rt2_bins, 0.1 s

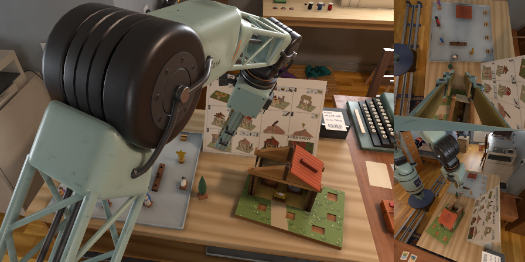R 873 -241 238, 6 30 -95, 99 -13 2, 32. Base. Camera 185 -286 888, 73 13 -67, 16 -99 -2

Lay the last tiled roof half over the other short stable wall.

0 130 147 123 124 129 130 208 128 128 128
